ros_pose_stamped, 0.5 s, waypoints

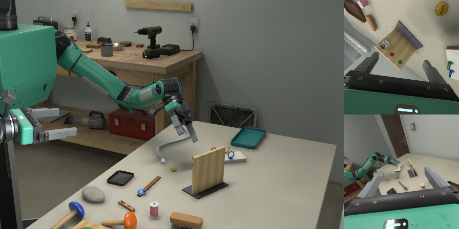R 573 -416 331, 55 83 -9, 82 -56 -15, 110. L 760 51 151, 57 -51 -64, 17 84 -51, 110. Camera 1200 -1274 707, -33 88 -32, 93 36 2
right_pose: {position: {x: 0.5729, y: -0.4162, z: 0.3307}, orientation: {x: -0.674, y: -0.298, z: -0.571, w: 0.363}}
right_gripper: {position: 0.1100}
left_pose: {position: {x: 0.7598, y: 0.0513, z: 0.1511}, orientation: {x: -0.003, y: 0.906, z: -0.281, w: 0.316}}
left_gripper: {position: 0.1100}

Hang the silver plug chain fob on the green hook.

right_pose: {position: {x: 0.5728, y: -0.4160, z: 0.3307}, orientation: {x: -0.674, y: -0.298, z: -0.571, w: 0.362}}
left_pose: {position: {x: 0.7715, y: -0.0445, z: 0.1534}, orientation: {x: 0.223, y: 0.877, z: -0.109, w: 0.412}}
